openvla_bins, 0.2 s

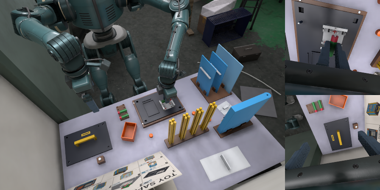R -175 2 592, 10 58 81, 32 75 -58, 110. L 118 21 830, 9 58 81, 31 76 -57, 13. Base. Camera 768, -10 -58 -81

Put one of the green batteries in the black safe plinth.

128 128 128 128 128 128 255 130 131 131 127 125 123 20 128 128 128
